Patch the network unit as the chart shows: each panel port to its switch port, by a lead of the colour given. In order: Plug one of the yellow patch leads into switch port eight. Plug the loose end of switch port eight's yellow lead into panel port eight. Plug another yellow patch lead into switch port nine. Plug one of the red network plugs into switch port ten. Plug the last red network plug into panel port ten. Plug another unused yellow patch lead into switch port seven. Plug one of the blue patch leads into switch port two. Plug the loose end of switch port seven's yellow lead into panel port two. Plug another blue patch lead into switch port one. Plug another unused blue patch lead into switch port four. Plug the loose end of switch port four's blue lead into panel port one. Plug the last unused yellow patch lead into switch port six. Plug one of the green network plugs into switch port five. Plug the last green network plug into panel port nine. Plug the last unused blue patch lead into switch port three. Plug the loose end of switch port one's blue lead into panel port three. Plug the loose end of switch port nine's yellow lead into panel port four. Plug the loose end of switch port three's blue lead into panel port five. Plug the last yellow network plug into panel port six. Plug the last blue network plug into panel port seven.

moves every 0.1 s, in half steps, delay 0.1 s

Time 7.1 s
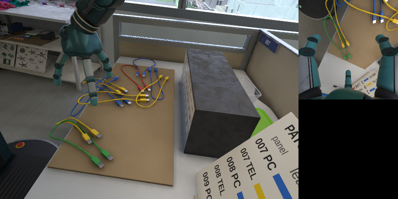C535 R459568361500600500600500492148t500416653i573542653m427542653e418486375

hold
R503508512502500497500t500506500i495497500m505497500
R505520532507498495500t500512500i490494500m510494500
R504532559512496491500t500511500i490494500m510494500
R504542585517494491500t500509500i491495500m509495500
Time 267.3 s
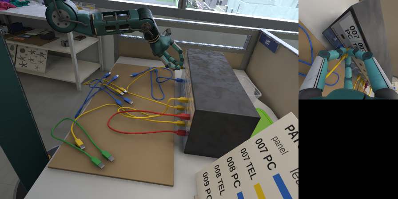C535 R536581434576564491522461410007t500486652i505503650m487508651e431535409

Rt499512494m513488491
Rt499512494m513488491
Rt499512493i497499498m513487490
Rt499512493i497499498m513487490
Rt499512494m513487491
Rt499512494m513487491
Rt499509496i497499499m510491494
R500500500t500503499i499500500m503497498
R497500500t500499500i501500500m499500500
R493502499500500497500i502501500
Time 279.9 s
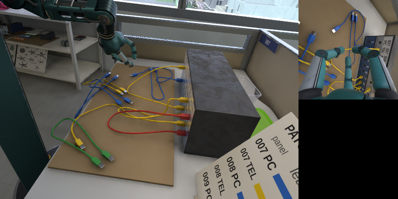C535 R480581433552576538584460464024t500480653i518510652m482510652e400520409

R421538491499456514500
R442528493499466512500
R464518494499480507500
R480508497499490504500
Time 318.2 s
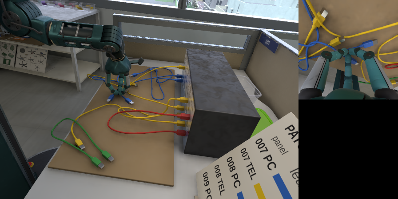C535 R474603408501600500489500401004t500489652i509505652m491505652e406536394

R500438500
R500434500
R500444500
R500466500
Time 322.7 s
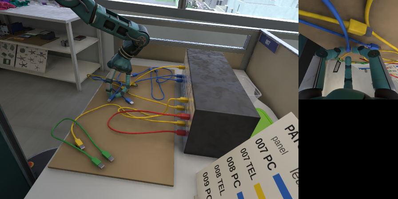C535 R468604403479582446566471430024t500480652i517510652m482510652e439516405

hold
hold
Rt500503501i497498500m504498500
hold
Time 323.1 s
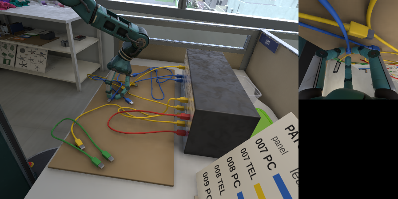C535 R468605403479582447566472430023t500481652i517510652m483510652e440515405

Rt500503501i496498501m504497500
Rt500505500i496498500m504497500
Rt500501500i500500499m504497500
Ri501500500m505497500
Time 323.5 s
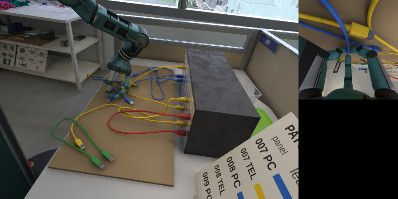C535 R468604403478582447566472430015t500484653i514508653m488507653e440515405

Rt500499500m505497500
Rm503499500
Rt500504498i495497497m505497497
Rt500507497i492495496m508496495
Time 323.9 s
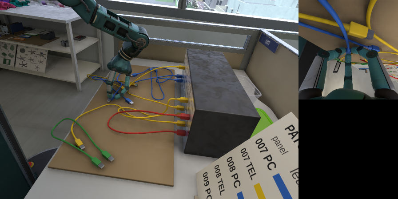C535 R468604403478582447566472430014t500483653i515509653m490506654e440515405

hold
hold
Rm508495495
R503502500t500507497i492495496m509495494
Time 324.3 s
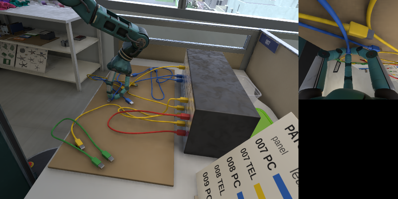C535 R468605403478582446566471430012t500485652i514508652m490506653e440515405

R503492500i491495495m510494494
R504478501501498498500t500508497i490494495m511494494
R503460502497492500500t500508496m506497497
R505446504492482501500t500507497i492495496m499500501
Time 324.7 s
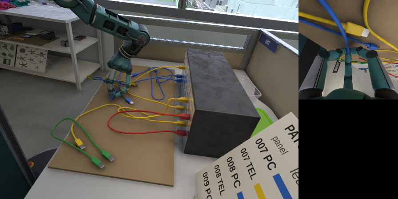C535 R469601403480582446566471431007t500485652i513508652m496502649e438516404

R519450508487468500500t500508496i491494495
R531464512483456499500t500509496i490493494m501499500
R546474516483448499500t500508496i491493495m501500500
R552480518488446499500t500507496i492493495m500500501
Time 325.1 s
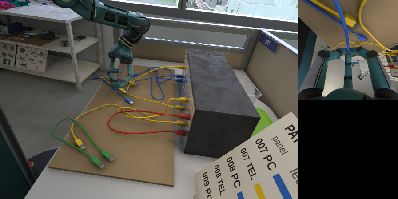C535 R474592404496576435581465454008t500485652i513508652m495503650e436517407

R555488521496446499500i492493495
R548496520500446503500t500507497i492493495
R542502518503444502500i493493495
R533510516505444504500i493492495
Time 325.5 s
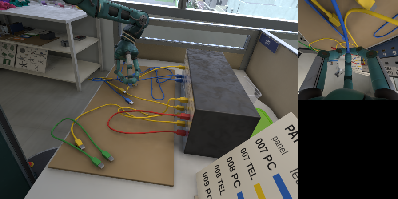C535 R486590409522574437593465490008t500485652i513508652m494503651e438515413

R526514513503446505500i493492495
R523516510503446505500i493492495
R519518508503446505500t501508496i493492495
R516516505502444507500t501508496i493492495
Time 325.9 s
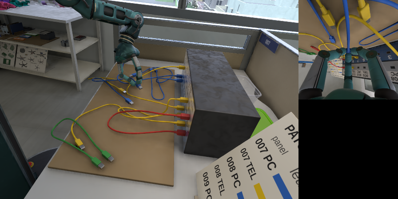C535 R492593412542577452591468527008t500485652i513508652m494503651e434516412

R515516507505444507500t501508496i492492495
R514520508505448507500t501508496i492491495
R509532507503460505500i492491495m499500500
R503542505503474502500i492491495
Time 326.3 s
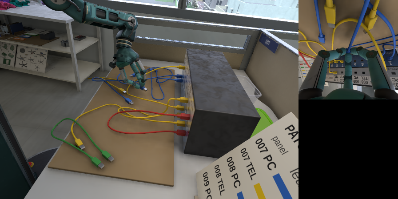C535 R496597414552581473575471559008t500485652i513508652m494503651e428519408

R500538503503486500500t501508496i492491494m500500499
R500524500t501509495i490490493m501499499
R500510500t501508496i491490494
Rt500506497i492495496m506496496
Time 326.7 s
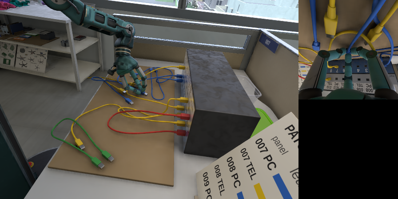C535 R496604415554581479569470565009t500485651i513508651m493504651e428519408

R500504500t500507497i491495495m508496495
R500504500500500503500t500508497i489494495m509495495
Ri491495495m507496496
Ri489494494m509495495
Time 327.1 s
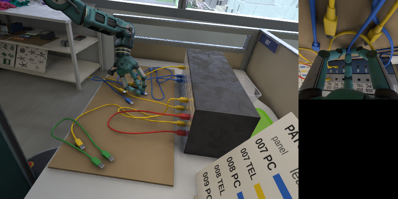C535 R496604415554582479570470566009t500485652i514508652m493504650e428519408

R500500500500500500500t500509496
hold
hold
R500502500
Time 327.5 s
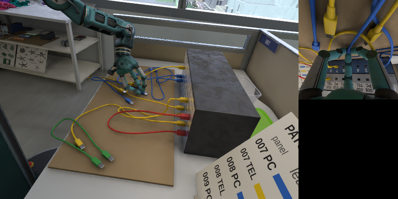C535 R496604415554581479569470566008t500485652i514508652m494503650e428519408

R500500500500500500500
hold
hold
hold
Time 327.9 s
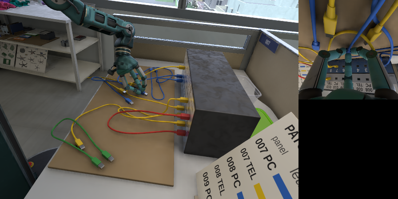C535 R496604415555581479569470566008t500485652i514508652m495503650e428519408

Ri488493494
Rt500507497i490494495m506497497
Rt500501499i497498498m497502500
Rt500494500i504502500m489507502
Rt500493500i506503500m486508502
Rt500493501i506504501
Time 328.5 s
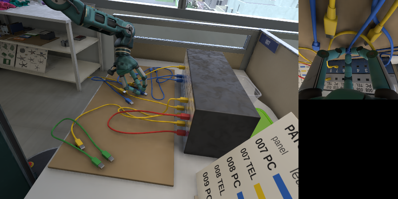C535 R496604415554581479569470566016t500482652i515509652m489506651e428519408

Rt500497500m494503501
hold
hold
R500494500
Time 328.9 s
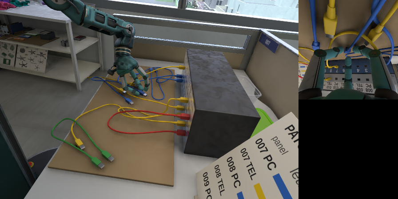C535 R496604415554581479569470566029t500477652i520511653m481511652e428519408

R498484499500502503500
R488472503i498499499m501499500
R473462512t500504499i494496498m505497498
R460458515t500502500i498499500m501499500
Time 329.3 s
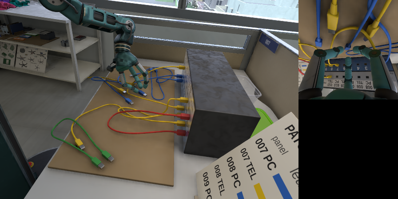C535 R494600415553582479570471565028t500477652i519511652m481511652e426520407

R456456517i498499499m502499499
R467464512t500505498i494497497m506496497
R487480507t500501500i499499500m501500500
R499492502t500503499i495497499m504498499
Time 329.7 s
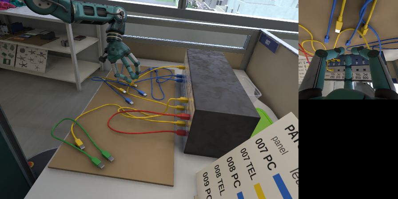C535 R486591418553582479570471565017t500482651i514508650m486508650e418522403

Rt500497502i504502503m496502503
Ri504502502m496502502
hold
hold
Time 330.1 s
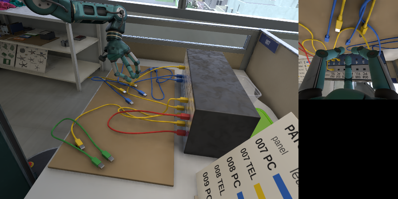C535 R487591418553582479570471565022t500480652i516509652m484510652e417522403

R500498500502506497500
R502498501509514492500
R502496501516526487500
R502492501520536480500
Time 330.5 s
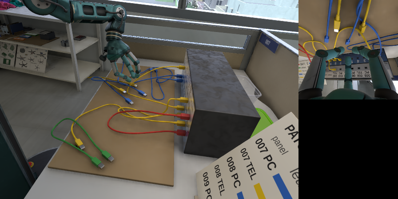C535 R487590418555581479573466558024t500480653i517510653m482510652e417522403

R500490500525544479500
R502492501526546477500
R502492501526544480500
R502492501526544480500
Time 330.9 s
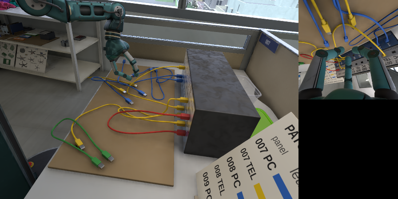C535 R487588418560576474580446525024t500480653i517510653m482510652e415522401

R503490502526544480500
R502490504526544480500
R500492503528546481500
R500492503528546481500
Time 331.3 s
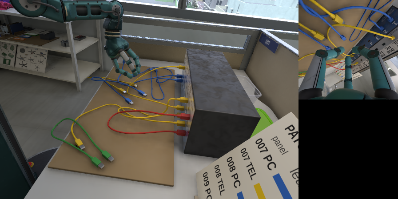C535 R488586419561573468573433487024t500480653i517510653m482510652e412523398

R502490504528544481500
R502490504529544482500
R502488504529546482500
R500488503528544484500
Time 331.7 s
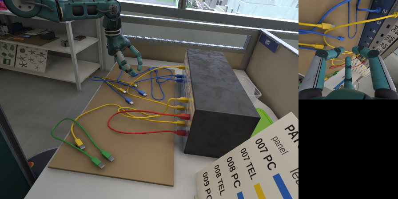C535 R488584420559572463553431450024t500480653i517510653m482510652e409523396

R500488503528544484500
R503488502530544485500
R503488502530544485500
R502488501530544485500
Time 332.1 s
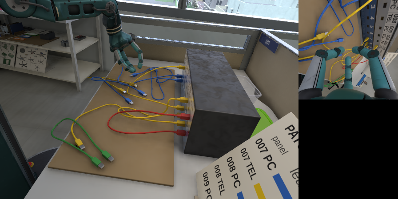C535 R488582420554574460525441423024t500480653i517510653m482510652e406523395

R502488501531544486500
R502488501533544488500
R502490501530538488500
R502492501523530490500
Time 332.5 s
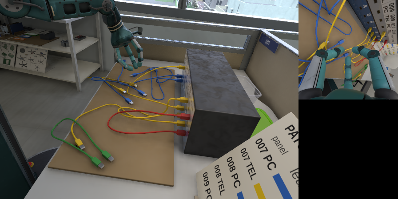C535 R488579421548579461492460409024t500480653i517510653m482510652e404523393

R502494501515520494500
R502496501508512496500
R500498500504506498500
hold
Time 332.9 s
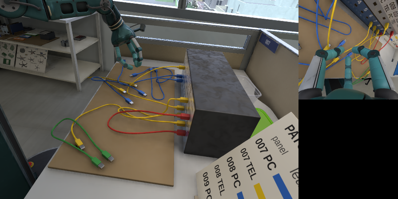C535 R489578421546581463478470407024t500480653i517510653m482510652e402523392

hold
hold
R500506500
R500520500e498518499
R500536500e498536499
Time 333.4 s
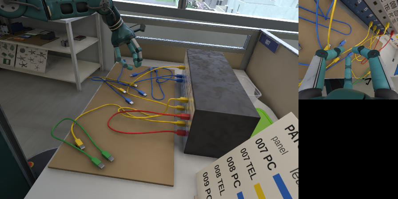C535 R489579421546581463477470407024t500480653i517510653m482510652e402523392

R500546500e498544499
R500544500e500542500
R500538500e498542499
R500524500e498534499
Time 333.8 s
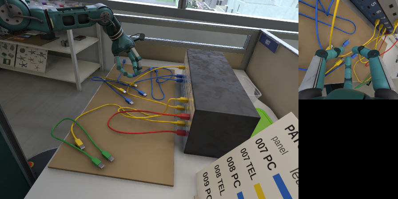C535 R489589421546581463478470407024t500480653i517510653m482510652e402531392

hold
hold
hold
hold
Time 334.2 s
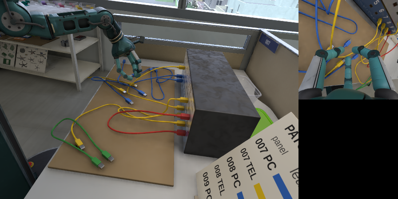C535 R488590421546581463478470407024t500480653i517510653m482510652e402536392

hold
R520526485
R536550470501500498500
R535556472
R525548479
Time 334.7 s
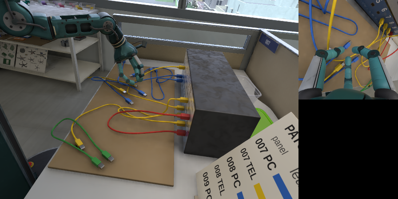C535 R492596418546581463477471407024t500480653i517510653m482510652e404536393

R514540488
R508534493
R504522498
Rt500502500i497498500m502499500
